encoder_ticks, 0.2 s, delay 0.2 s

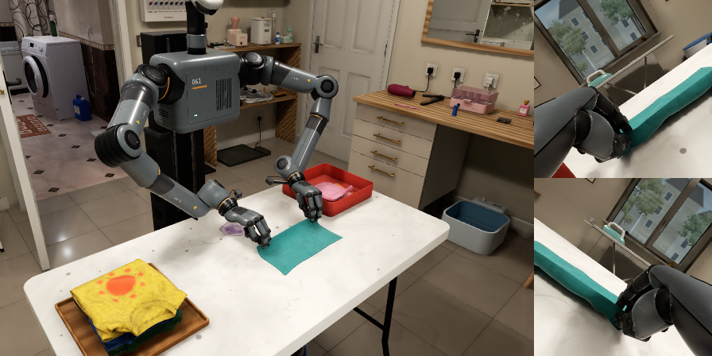R joints 54 58 -113 111 -35 -71 136, 497 -123 30, 51 8 -86, 86 1 51, 0, tips 18 44 121, 25 60 124, 6 58 124, -14 43 56. L joints 63 56 -121 107 -40 -62 144, 512 100 32, 49 -19 -85, -84 15 -52, 0, tips 17 -43 122, 24 -57 125, 6 -56 123, -14 -43 57. Torso joints 638. Base. Camera 1189 -869 735, -61 67 -43, 73 69 4
2663,2707,759,3314,1646,1245,3593,0,18,44,121,25,60,124,6,58,124,-14,43,56,2769,2689,670,3269,1593,1341,3681,0,17,-43,122,24,-57,125,6,-56,123,-14,-43,57,638,0,0,2048

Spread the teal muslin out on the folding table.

2652,2700,758,3310,1633,1226,3598,0,19,54,116,24,51,121,6,52,121,-14,43,56,2754,2683,670,3264,1577,1319,3688,0,19,-57,116,24,-48,121,6,-49,120,-13,-42,56,638,0,0,2048
